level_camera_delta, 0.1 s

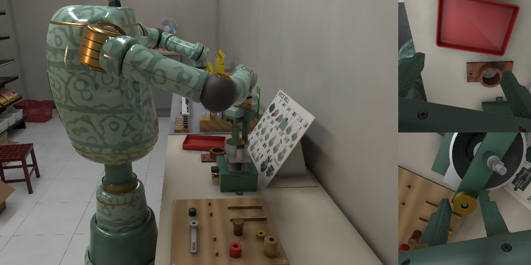R 140 421 1077, 0 100 0, 73 0 68, 36. L 0 390 1466, 0 100 0, 98 0 -21, 98. Base. Camera 1431, 0 34 94, 100 0 0

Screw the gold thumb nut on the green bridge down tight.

R500500500500453500500 L500500500 B500500500
